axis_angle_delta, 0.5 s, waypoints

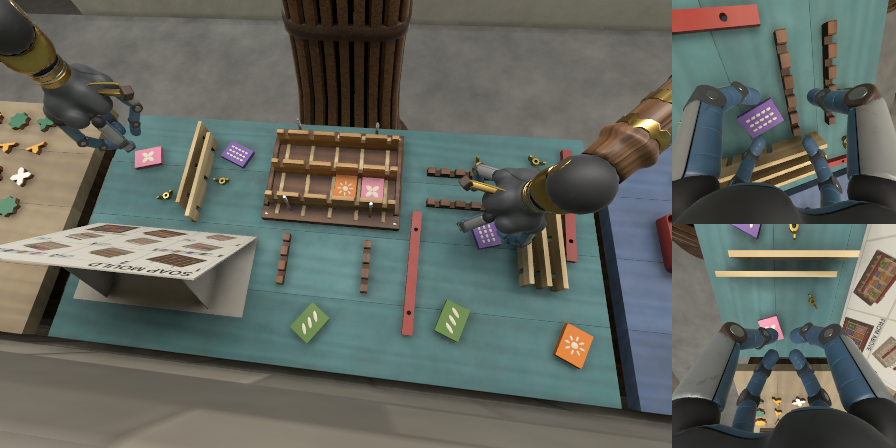R 427 -447 987, 1 0 -100, 71 -70 0, 30, tips 0 -25 178, 25 0 179, 0 25 179, -25 0 179. L 494 378 894, -25 -8 -96, -78 -57 25, 95, tips 0 57 179, 57 0 179, 0 -57 179, -57 0 179. Base. Camera 804 115 1604, -32 -9 -94, -11 99 -6

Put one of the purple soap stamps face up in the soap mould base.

right position: 0.0 0.0 0.0; gripper: 2.9; thumb: 0.0 0.0 0.0; index: 0.0 0.0 0.0; middle: 0.0 0.0 0.0; ring: 0.0 0.0 0.0
left position: -0.4 0.0 -1.3; rotation: 0.26 0.16 0.95 26.8; gripper: 9.5; thumb: 0.0 0.0 0.0; index: 0.0 0.0 0.0; middle: 0.0 0.0 0.0; ring: 0.0 0.0 0.0
base: 0.0 0.0 0.0
